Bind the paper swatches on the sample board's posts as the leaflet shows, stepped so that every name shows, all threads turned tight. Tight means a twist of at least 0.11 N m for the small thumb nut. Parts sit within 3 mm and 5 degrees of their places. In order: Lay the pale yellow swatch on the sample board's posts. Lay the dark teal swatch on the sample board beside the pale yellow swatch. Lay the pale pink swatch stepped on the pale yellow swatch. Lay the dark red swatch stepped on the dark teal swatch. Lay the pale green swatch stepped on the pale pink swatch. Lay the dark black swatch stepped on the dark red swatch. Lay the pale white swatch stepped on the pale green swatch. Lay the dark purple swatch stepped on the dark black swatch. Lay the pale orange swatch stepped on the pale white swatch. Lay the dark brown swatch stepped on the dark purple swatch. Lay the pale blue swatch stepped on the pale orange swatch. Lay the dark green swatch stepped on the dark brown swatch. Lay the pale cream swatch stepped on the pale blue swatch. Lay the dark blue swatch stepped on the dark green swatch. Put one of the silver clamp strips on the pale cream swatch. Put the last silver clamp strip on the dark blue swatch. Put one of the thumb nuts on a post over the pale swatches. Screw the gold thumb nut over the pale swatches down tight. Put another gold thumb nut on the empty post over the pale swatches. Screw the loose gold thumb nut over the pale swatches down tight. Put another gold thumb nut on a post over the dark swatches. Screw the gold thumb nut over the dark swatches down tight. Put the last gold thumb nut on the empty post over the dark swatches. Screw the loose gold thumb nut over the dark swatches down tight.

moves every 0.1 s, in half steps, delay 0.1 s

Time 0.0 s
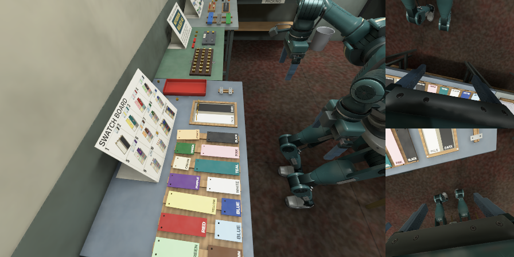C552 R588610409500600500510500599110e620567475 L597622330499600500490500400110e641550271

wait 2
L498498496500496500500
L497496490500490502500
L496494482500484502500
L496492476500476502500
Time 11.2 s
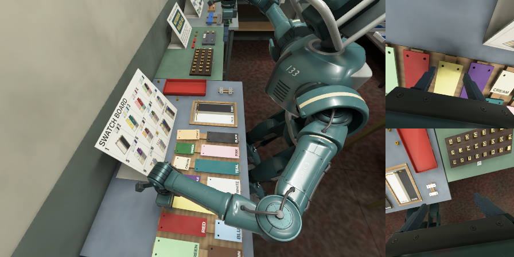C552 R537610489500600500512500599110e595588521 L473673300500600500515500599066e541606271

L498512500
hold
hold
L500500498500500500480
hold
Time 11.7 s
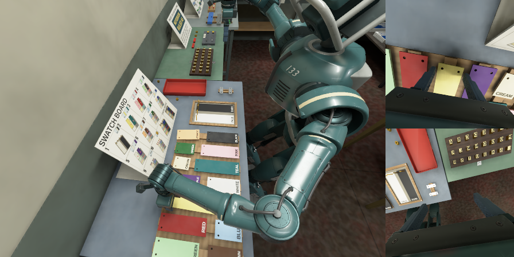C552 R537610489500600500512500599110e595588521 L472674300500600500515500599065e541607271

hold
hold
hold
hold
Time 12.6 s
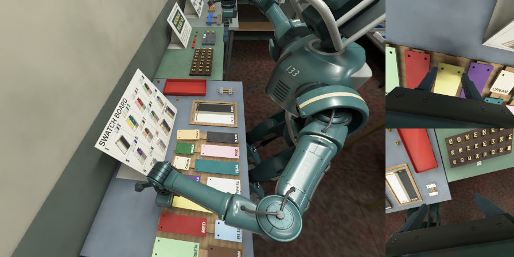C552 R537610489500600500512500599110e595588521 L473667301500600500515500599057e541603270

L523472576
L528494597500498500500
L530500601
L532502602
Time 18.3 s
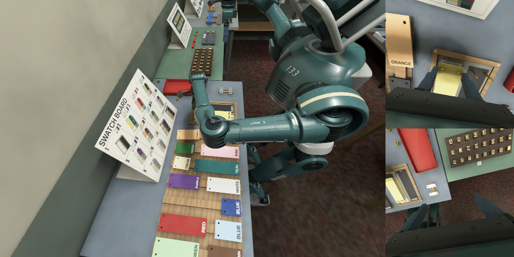C552 R537610489500600500512500599110e595588521 L499671407500600500512500599057e513611333

L500512500
L500510500
L500510500
L500510500
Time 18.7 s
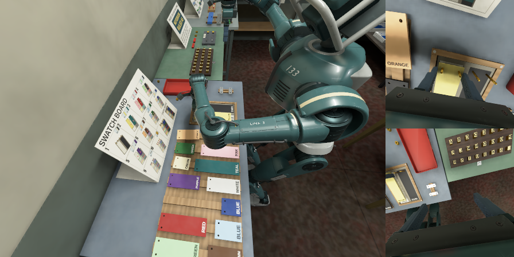C552 R537610489500600500512500599110e595588521 L499673407500600500512500599057e513612333

L500512500
L500512500
L500508500
hold
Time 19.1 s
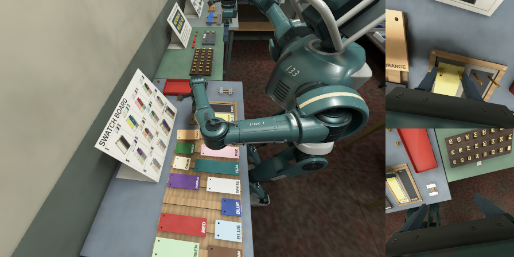C552 R537610489500600500512500599110e595588521 L499675407500600500512500599057e513614334

hold
L500500500500500500510
L500500500500500500509
hold
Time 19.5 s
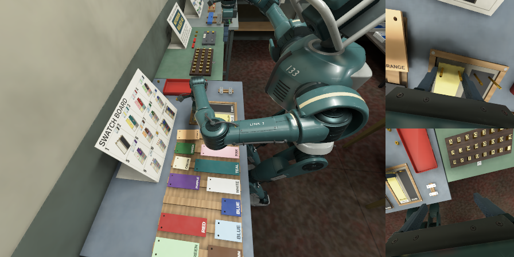C552 R537610489500600500512500599110e595588521 L499676407500600500512500599067e513614334

hold
L500498500
L500488500
L500474500
L500460500
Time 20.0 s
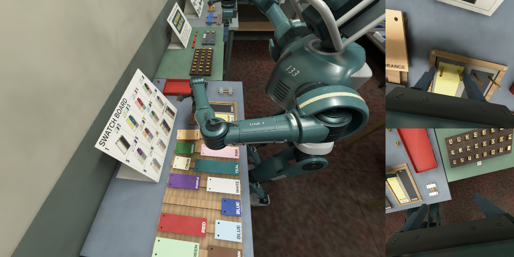C552 R537610489500600500512500599110e595588521 L499674407500600500512500599066e513612333

L501450494
L500446472
L500452443
L499474421
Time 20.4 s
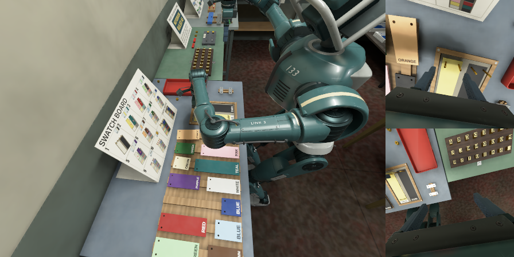C552 R537610489500600500512500599110e595588521 L499663403499600500512500599066e512607327

L501498407
L502506401e518494404
L503506399
L503506399
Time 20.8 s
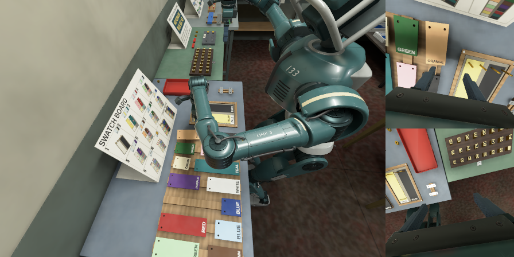C552 R537610489500600500512500599110e595588521 L499661382499600501512500599066e516606306

L502506401
L500506401
L500506401
L502506401498500498500
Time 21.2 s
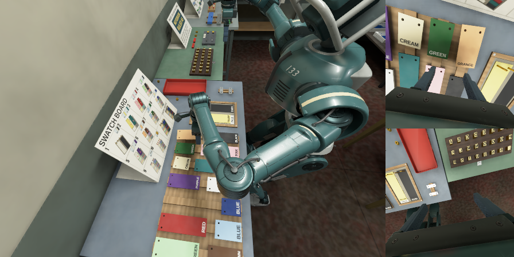C552 R537610489500600500512500599110e595588521 L499663357499600500512500599066e526606287

L502506403
L501508411
L501512425500500500500
L500522456
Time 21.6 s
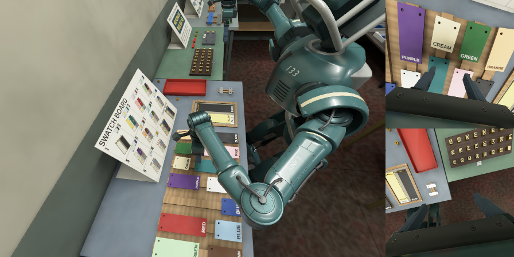C552 R537610489500600500512500599110e595588521 L500664339500600500512500599066e538605273

L500528484
L500518498
L500506500
hold
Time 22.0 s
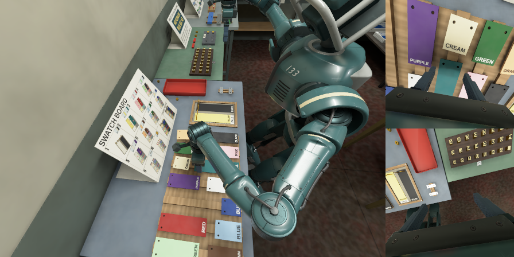C552 R537610489500600500512500599110e595588521 L500669336500600500512500599066e539606272

hold
hold
L498510500
L498522500
L498526500
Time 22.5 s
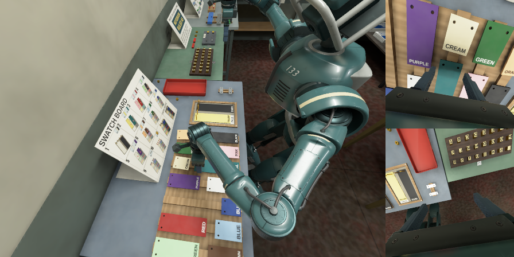C552 R537610489500600500512500599110e595588521 L499671335500600500512500599066e539607272

L498522500
L498514500
hold
hold
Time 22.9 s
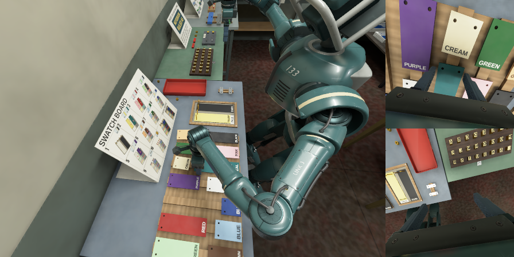C552 R537610489500600500512500599110e595588521 L499674335500600500512500599066e539608273

L500500500500500500480
hold
hold
hold
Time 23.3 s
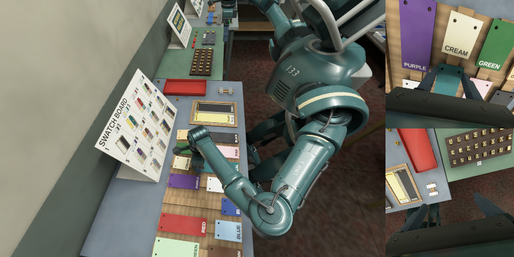C552 R537610489500600500512500599110e595588521 L499674335500600500512500599058e539608273

L500496500
L500482500
L499462504e498480498
L501446518
